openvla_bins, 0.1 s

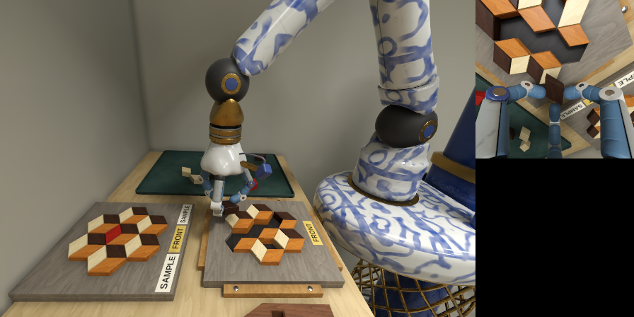R -33 100 462, -6 91 41, -92 10 -37, 26, tips 0 -24 133, 19 12 133, -14 8 130. Base. Camera 338, 5 -91 -41

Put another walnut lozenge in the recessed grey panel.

144 135 119 127 140 133 20 128 128 128 128 128 128 128 128 128 128 128 128
